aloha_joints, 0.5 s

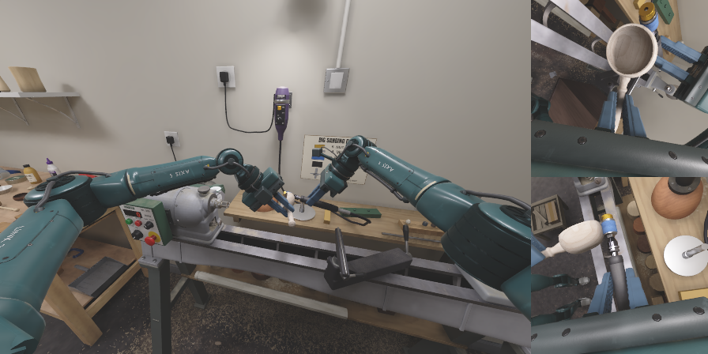R joints 92 -2 -80 27 -70 82 -62, 626 40 194, -1 52 -85, 100 1 -1, 20. L joints 90 50 -84 100 -70 54 68, 521 97 214, 23 -68 -69, 31 -63 72, 11. Torso joints 501. Base. Head 18 26. Camera 117 29 511, 86 28 -43, 31 -95 0
[1.568, 0.872, -1.465, 1.738, -1.220, 0.934, 1.190, 0.10, 1.608, -0.043, -1.391, 0.468, -1.227, 1.427, -1.084, 0.19, 0.501, 0.000, 0.000, 0.000, 0.317, 0.448]

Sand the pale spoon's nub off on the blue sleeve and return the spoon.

[1.612, 0.902, -1.561, 1.884, -1.487, 0.769, 1.414, 0.00, 1.608, -0.040, -1.391, 0.474, -1.227, 1.429, -1.084, 0.00, 0.501, 0.000, 0.000, 0.000, 0.317, 0.447]
